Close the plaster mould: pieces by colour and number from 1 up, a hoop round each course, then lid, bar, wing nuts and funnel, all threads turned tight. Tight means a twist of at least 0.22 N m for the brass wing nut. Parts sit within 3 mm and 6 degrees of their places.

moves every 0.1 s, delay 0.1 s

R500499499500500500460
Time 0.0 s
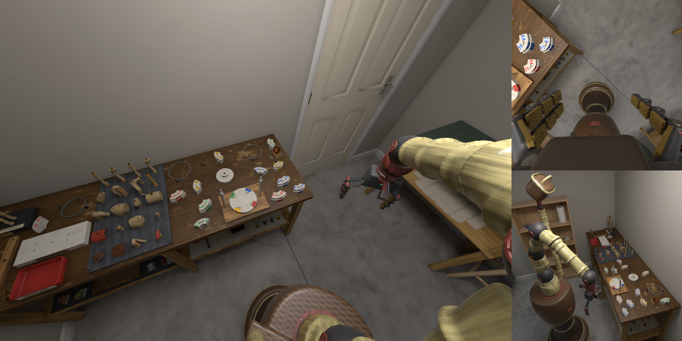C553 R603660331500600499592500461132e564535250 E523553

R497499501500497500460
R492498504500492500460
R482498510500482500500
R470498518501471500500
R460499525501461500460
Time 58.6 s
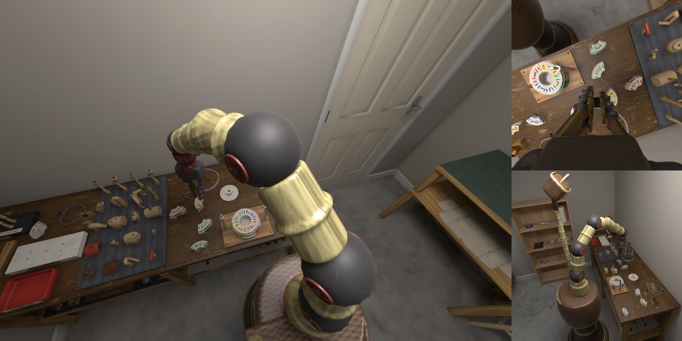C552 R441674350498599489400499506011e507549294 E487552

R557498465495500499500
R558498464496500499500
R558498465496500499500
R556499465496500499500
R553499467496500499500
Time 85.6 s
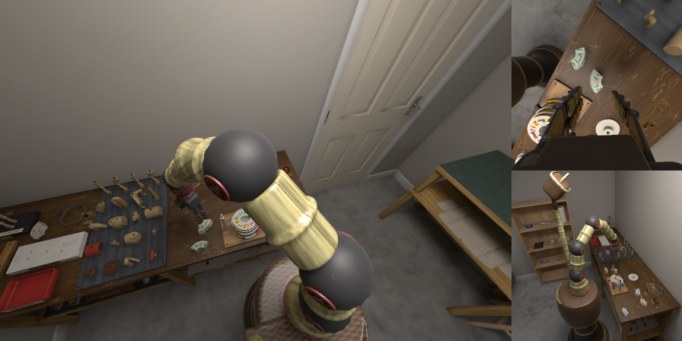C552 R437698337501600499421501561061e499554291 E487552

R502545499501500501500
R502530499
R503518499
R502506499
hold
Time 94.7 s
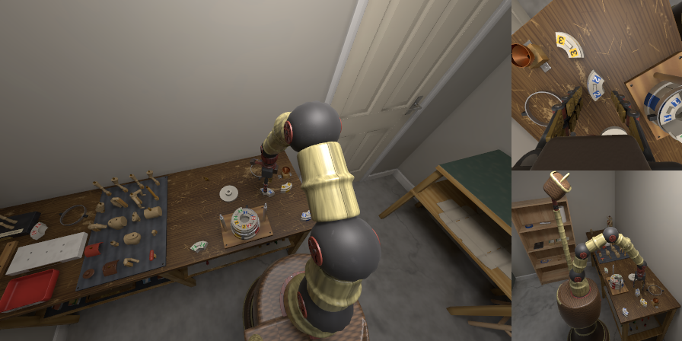C552 R519714387500600499474499403062e532563322 E487552

hold
R501499499501500500500
hold
hold
R501504499
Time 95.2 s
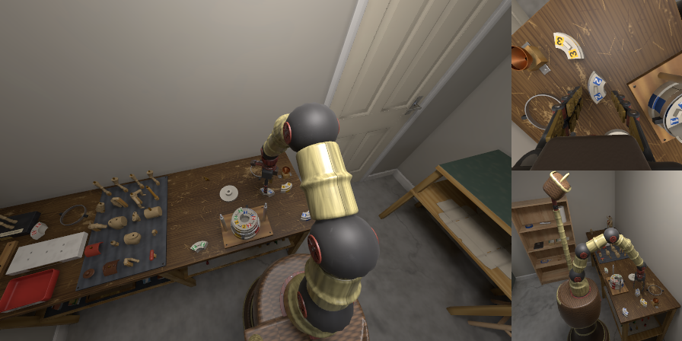C552 R519716387500600500474500404062e532564323 E487552

R502511498500499500500
R502519497
R502523499500499500469
R501521499
R501514499500500501465
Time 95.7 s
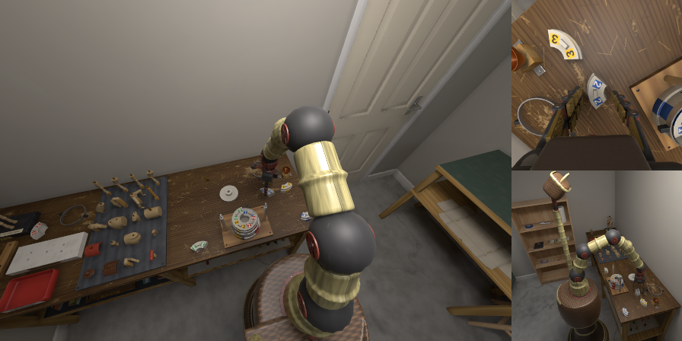C552 R519722387500600500474500403062e531569327 E487552

R501506499
hold
R501498499501500500500
hold
hold
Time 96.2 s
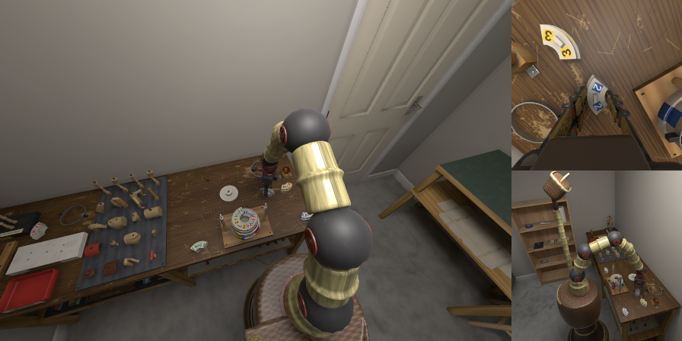C552 R520728387500600500475500403039e531571328 E487552

hold
hold
hold
R501493499
R500486498
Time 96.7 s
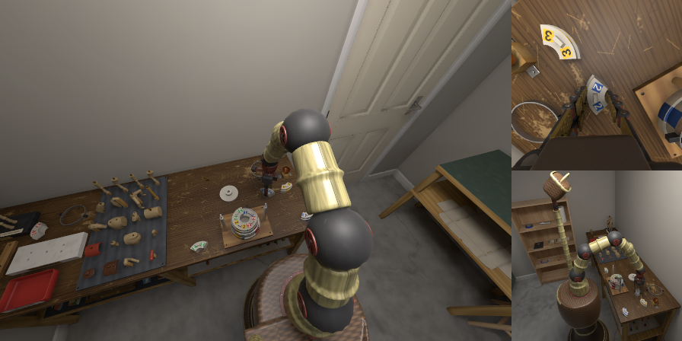C552 R519728387500600500475500403038e531571328 E487552

R496472492500501500500
R492461484500503500500
R486452476500505500500
R481449467499506500500
R476453460499507500500
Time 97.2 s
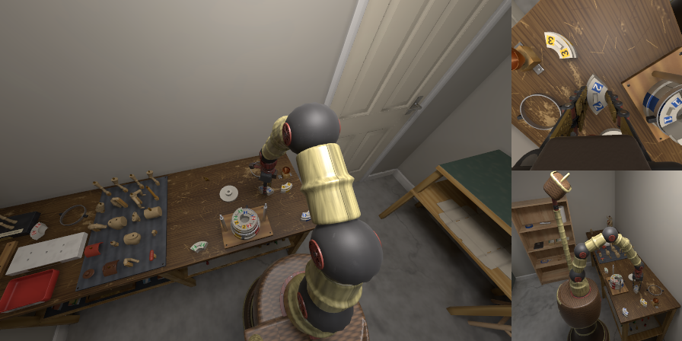C552 R516714381500600501471501404038e531561318 E487552

R473460456499508500500
R472472451499509500500
R471481450499509500500
R474490454499508501500
R478496462499507501500
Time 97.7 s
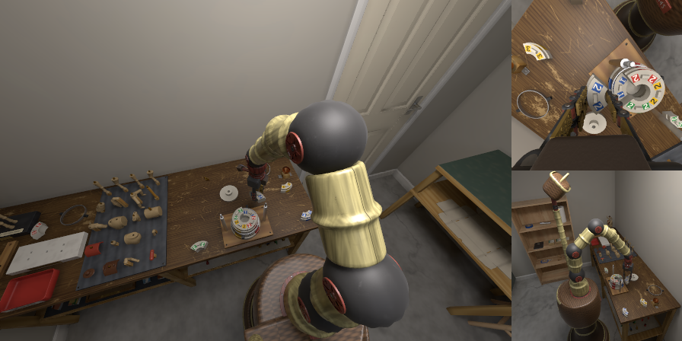C552 R503697360501600501458501409038e529547297 E487552

R485501473499505501500
R491502483499503500500
R497501492
hold
hold
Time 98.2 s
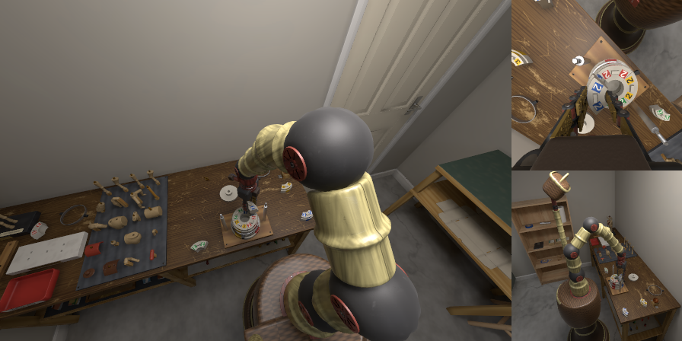C552 R496697348501600500451501413038e527545290 E487552

hold
hold
hold
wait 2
R500503498500501501500
R500508497
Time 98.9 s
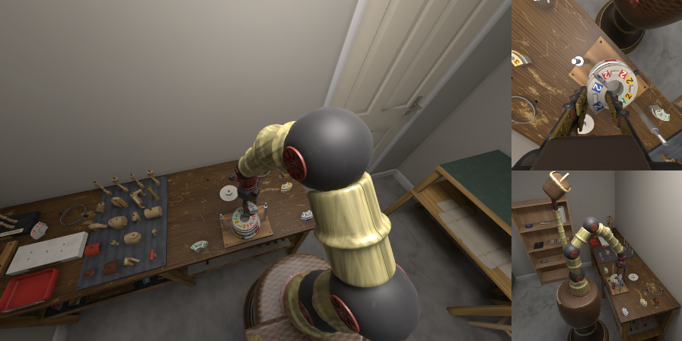C552 R496697348501600500451500413038e527545290 E487552

R500517497500501501500
R500521497
R500521497
R500516498
R501511498
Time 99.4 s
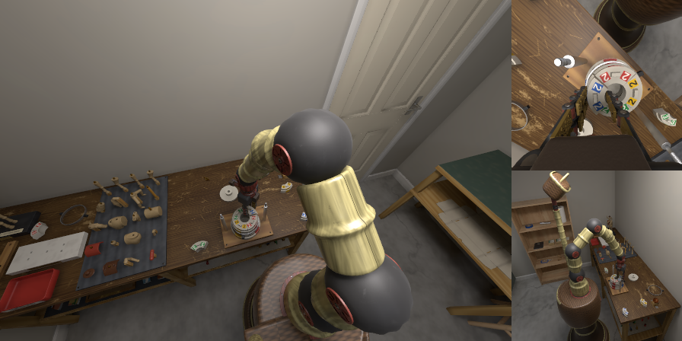C552 R495706347500600500450500413038e524549295 E487552

R502508498
Re494502511
R501502499
R501502499500500500500
hold
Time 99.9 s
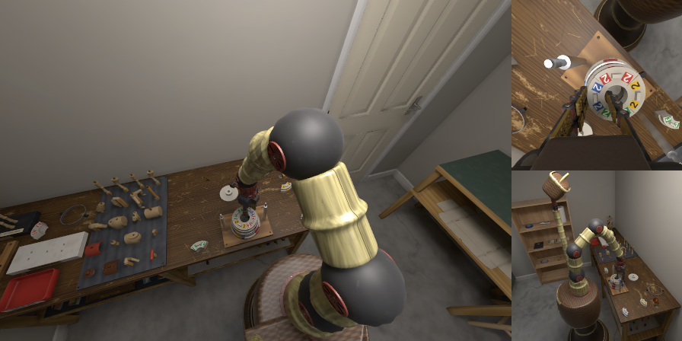C552 R495709347500600500450500413038e522551299 E487552

hold
R501500499500500500510
R501499500
hold
hold
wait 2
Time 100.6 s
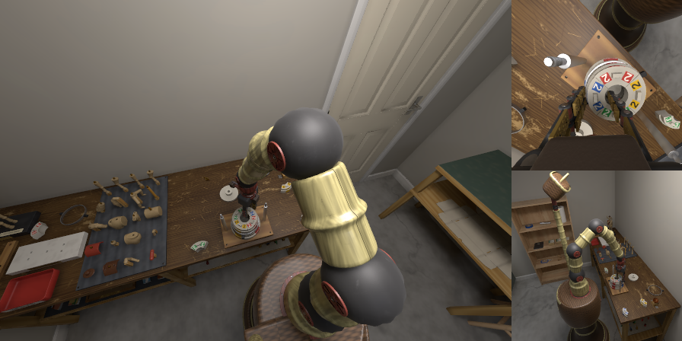C552 R495709347500600500450499413049e522551298 E487552

hold
R501498499
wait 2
R501491499
R501484499500500500479
R501477500500498500500
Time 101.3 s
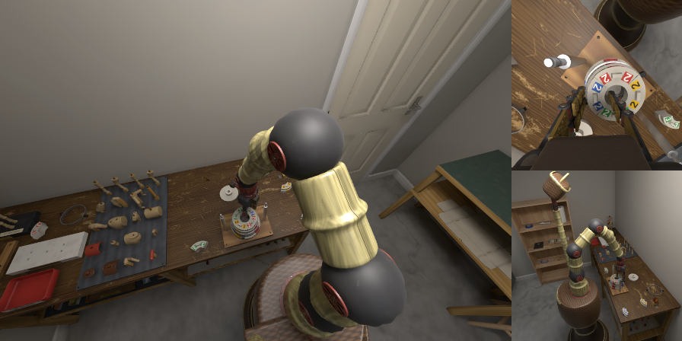C552 R495708347500600499450499413049e522550298 E487552

R502477501500494500500
R503483507500484500500
R504492512500473500500
R505498517500462500500
R505499520500454500500
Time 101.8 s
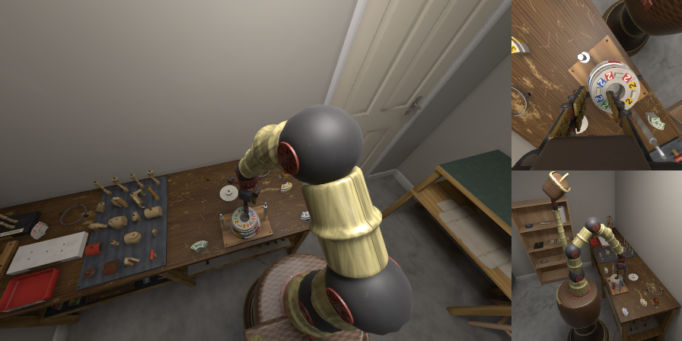C552 R495700350500600500469500405041e525547295 E487552

R506499522500449500500
R507498522500447500500
R507498522500447500500
R506498522501447500500
R506498522501447500500
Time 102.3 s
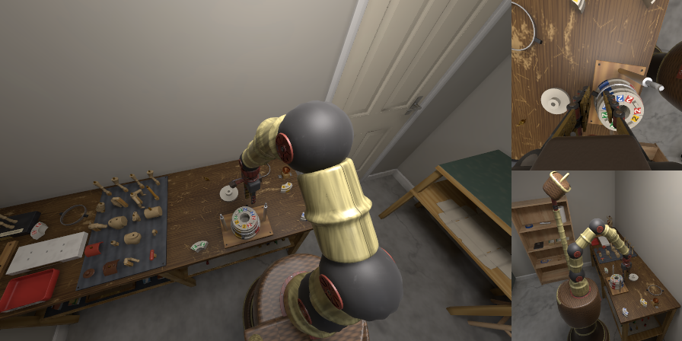C552 R498700360500600499552499414028e525549301 E487552

R506499521501448500500
R506498522500448500500
R506499522500448500500
R506498522500447500500
R507499522501447500500
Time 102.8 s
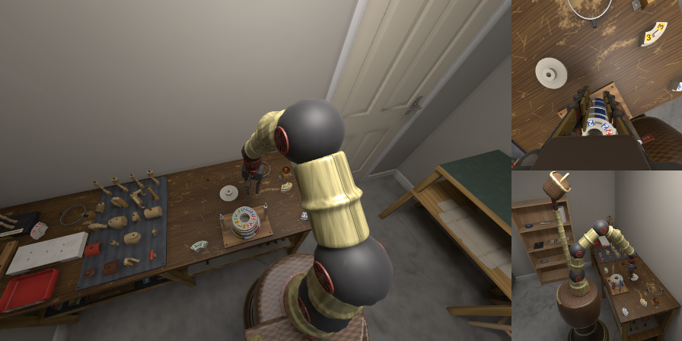C552 R500700372500600499599500488028e526552307 E487552

R506498522501447500500
R506498521501448500500
R506498522500448500500
R507499522500448500500
R506498523501447500500
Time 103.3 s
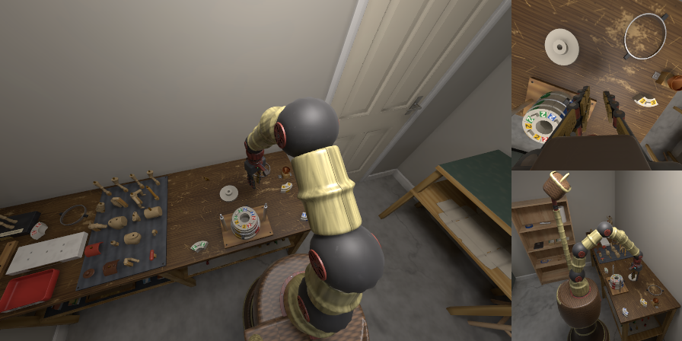C552 R503700383501600499570500571028e526556313 E487552

R506498522501447500500
R506498522501447500500
R506499522500448500500
R506498522500448500500
R506499522500447500500
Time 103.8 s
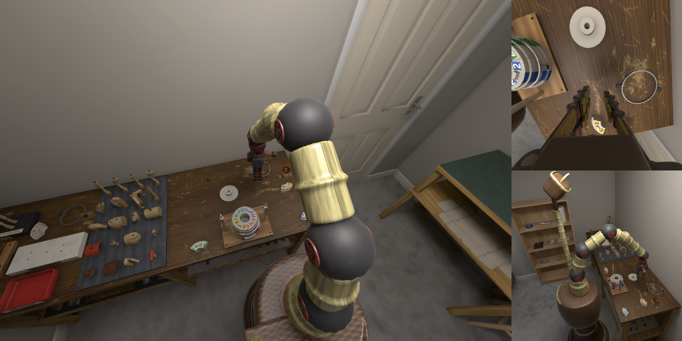C552 R505700395501600500486501599028e527560320 E487552

R507503522501447500500
R506509522501448501500
R506520521501449501500
R506530520500451500500
R505537516500460500500
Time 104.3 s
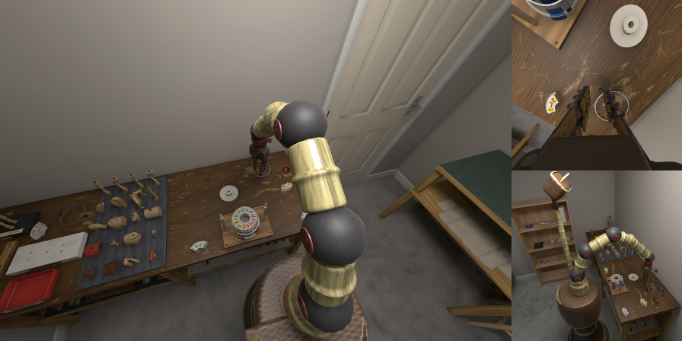C552 R508704406500600500414500551028e527566328 E487552

R503536512501471500500
R502526505501484500500
R502515501501493500500
R501505499
hold
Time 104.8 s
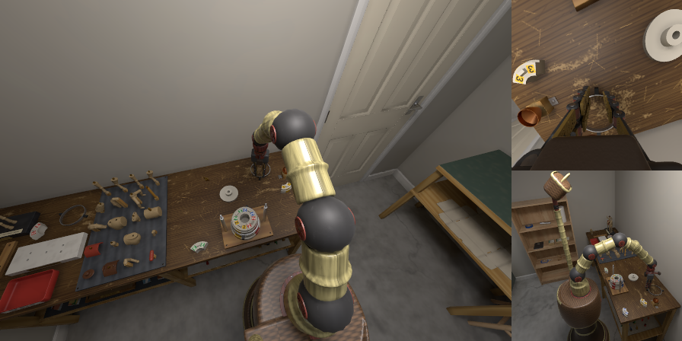C552 R509720411500600499400500508028e527577336 E487552

R501499499
hold
hold
R501505497
R501513495
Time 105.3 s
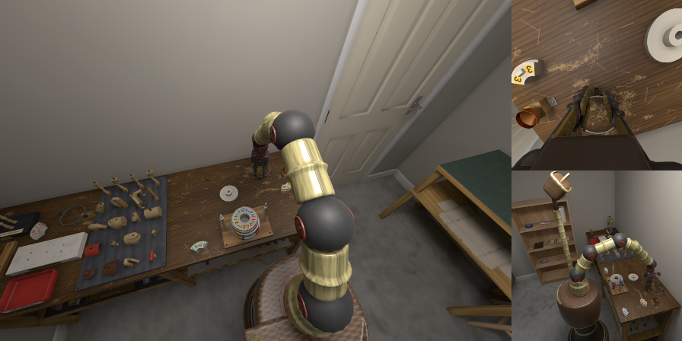C552 R509721411500600500400500508028e527578337 E487552

R501522495
R500525498501500500482
R500523499
R501517499
R501508499
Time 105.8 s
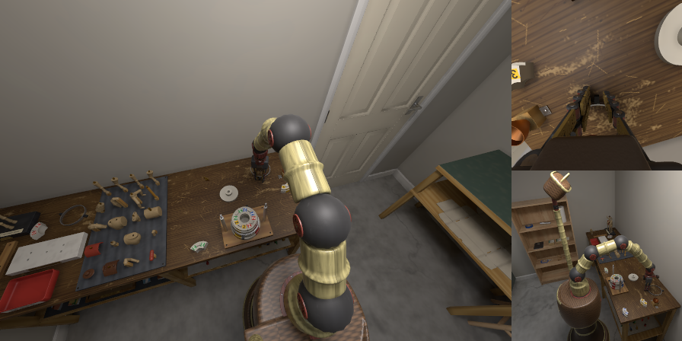C552 R509731410500600500400500508027e525584340 E487552

hold
R501498499
R501498499500500501494
R501498500500500501494
R501498500500500500494
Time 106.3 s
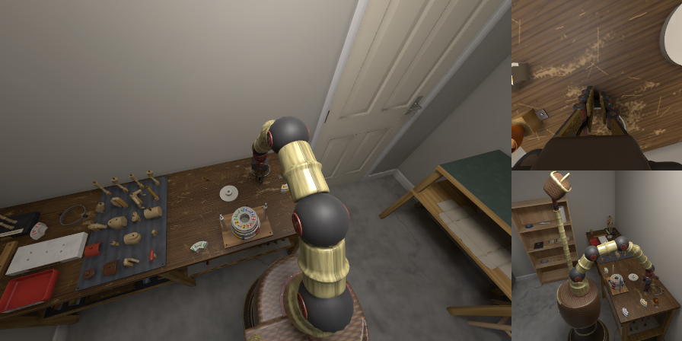C552 R509734410500600500400500508012e525585341 E487552

hold
R501498499
hold
hold
R501492499
R501483498
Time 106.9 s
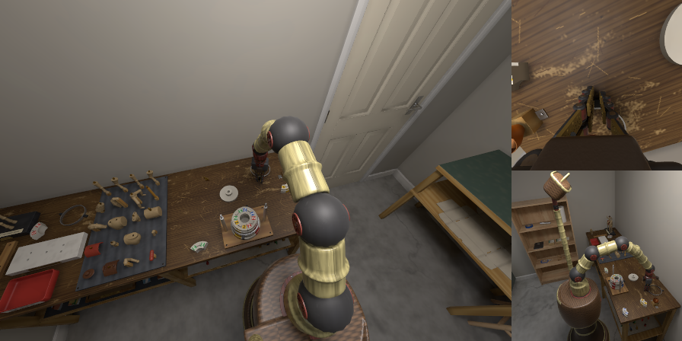C552 R509734410500600500400500508011e525586341 E487552

R500467494
R498456486499500500500
R495446475498500500500
R493443464497500500500
R491444456496500501500
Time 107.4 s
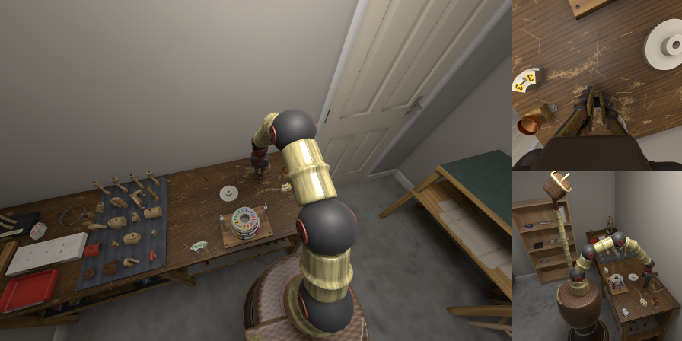C552 R508718405500600499400500508011e526574332 E487552

R490449450495500501500
R489457445495500500500
R488465441495500500500
R487477437494500500500
R487487435494500501500
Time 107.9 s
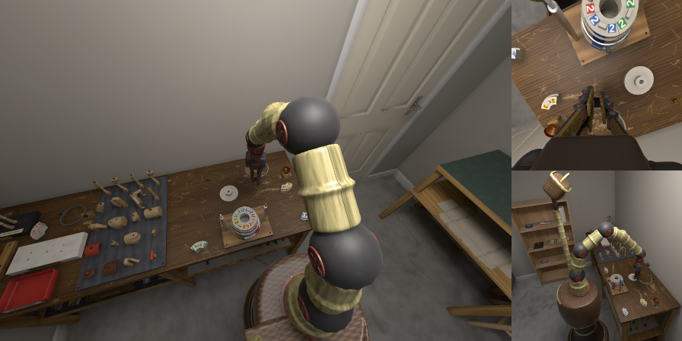C552 R503696384500600494400500508011e527554311 E487552

R488495434494500501500
R487498435494500501500
R487499434494500501500
R487499434494500501500
R488499436494499501500
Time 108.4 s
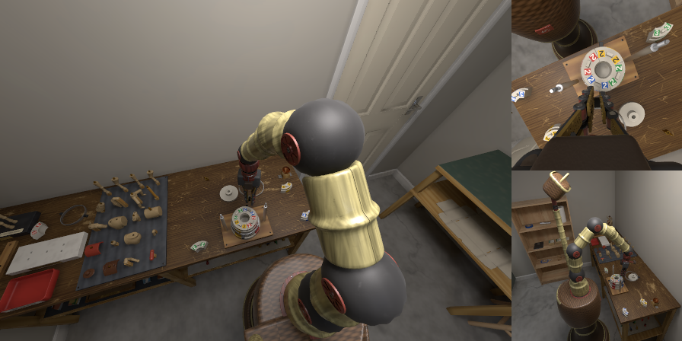C552 R495692349499599485400500508011e527546295 E487552

R488499440494500501500
R491499450495500500500
R493500462496500500500
R497502478
R499505490
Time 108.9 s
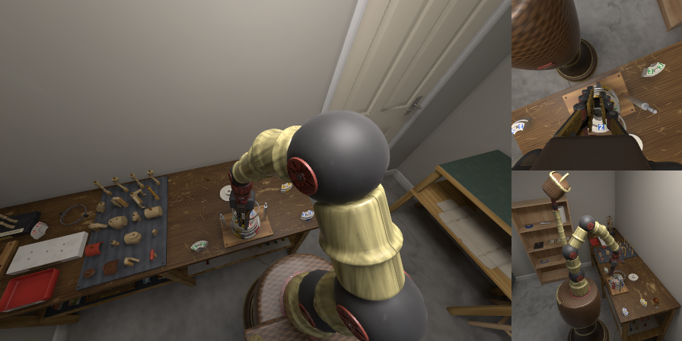C552 R490692324499598478400500508011e527542284 E487552

R501504497
hold
hold
hold
hold
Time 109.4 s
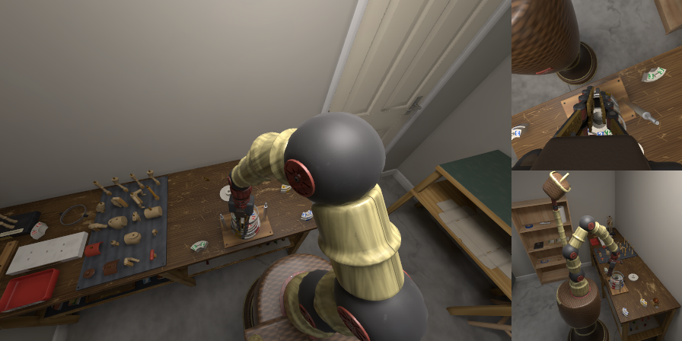C552 R489694320498597476400500508011e526543284 E487552

hold
hold
hold
R500504500500501502500
R499509500500503503500
R500512500
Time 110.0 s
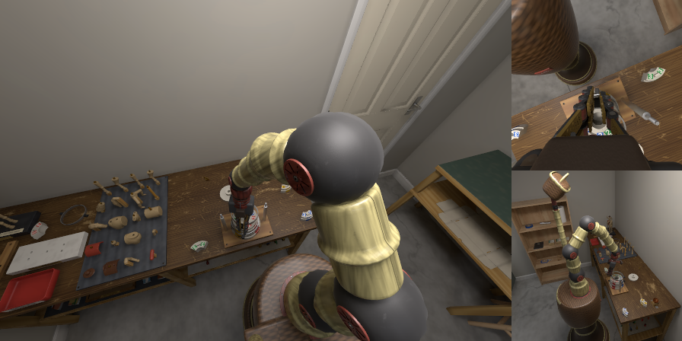C552 R489695320497597476400499509011e526543285 E487552

R500510499
R500505495
R500502492502500500500
R501504491506500500500
R501509492510500500500
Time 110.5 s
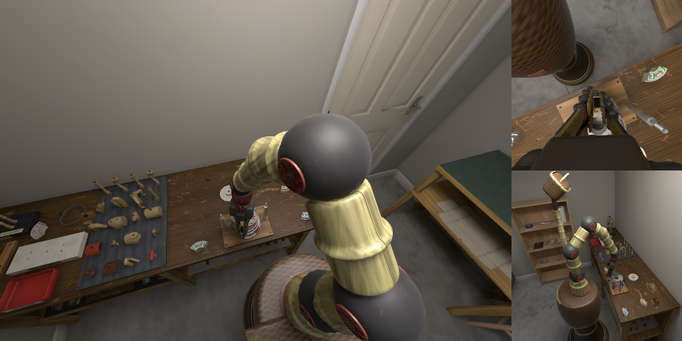C552 R488700318496597477401498510011e525545287 E487552

R501511494511500499500
R501511496510500499500
R501509497507500499500
R501507498505500500500
R501505499504500500500
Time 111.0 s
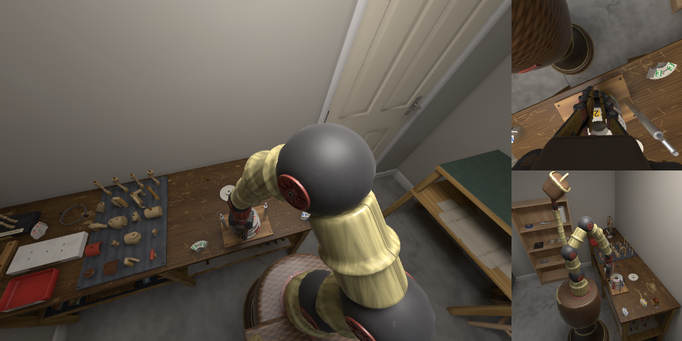C552 R488706317497600493401498510011e524545282 E487552

R501505500
R501505501502500500500
R501505501502500500500
R501504500
R501503499
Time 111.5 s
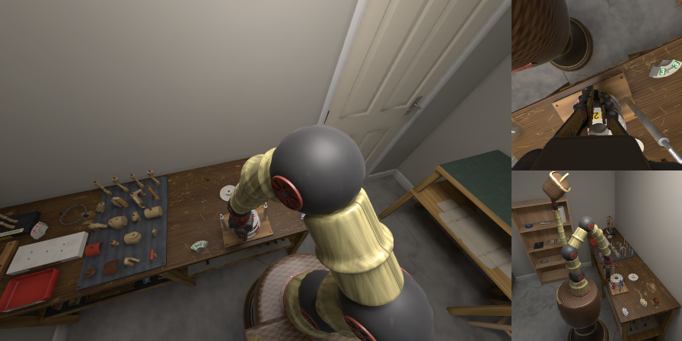C552 R488709317497600498401498510011e522546283 E487552

R501501499500500501500
hold
hold
R501499499500500500510
hold
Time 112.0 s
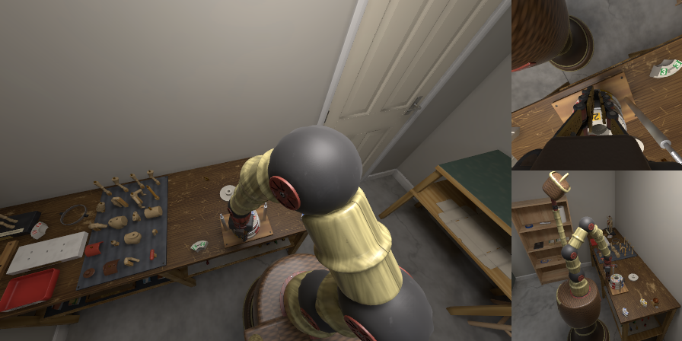C552 R488710317497600498401498510011e521547283 E487552

hold
hold
hold
hold
R501498499500500501504
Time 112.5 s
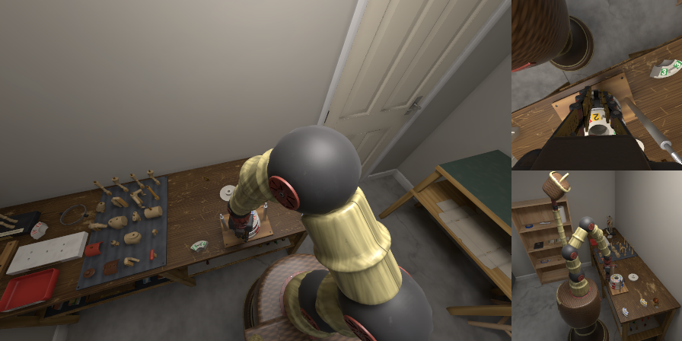C552 R488710317498600498401498510021e521547283 E487552

hold
hold
hold
E509500
E532500
E564500
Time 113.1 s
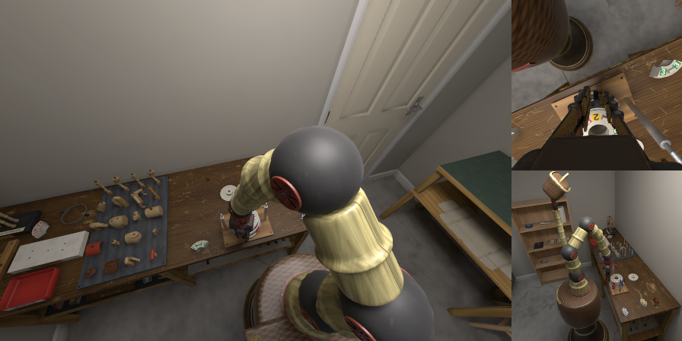C552 R489710317497600498401497511025e522547283 E487552

E591500
E601500
E589500
E559500
R501499499
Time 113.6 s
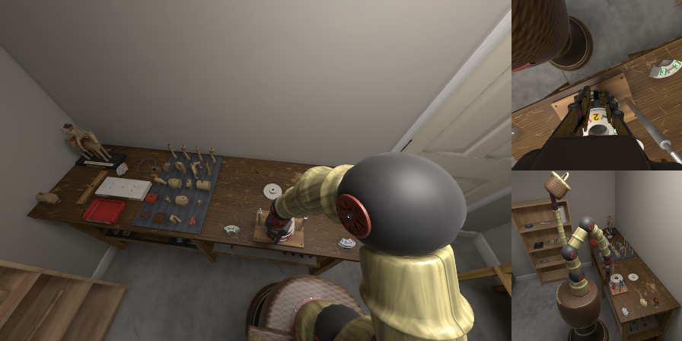C552 R526710315496600499414497551025e542547270 E512552

hold
hold
hold
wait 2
R501491499
R501482499500500500528
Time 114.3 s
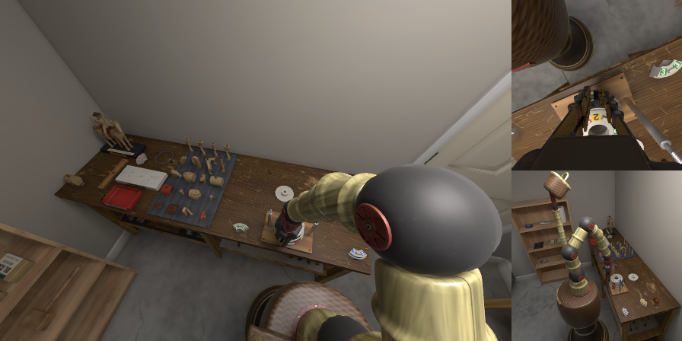C552 R532710313496600500418497557025e545547267 E516552

R502466499
R504454499
R512443504500503500500
R523442509500507500500
R538451516499512499500
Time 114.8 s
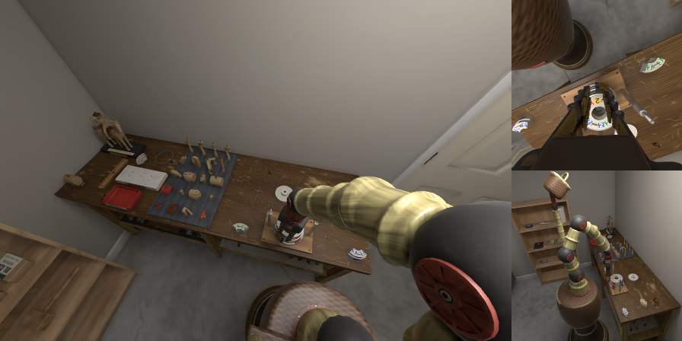C552 R535690314496600500419497559028e549539253 E516552

R551465521499515499500
R559481525499518499500
R563492526499519499500
R564498526499519498500
R564499526499519498500
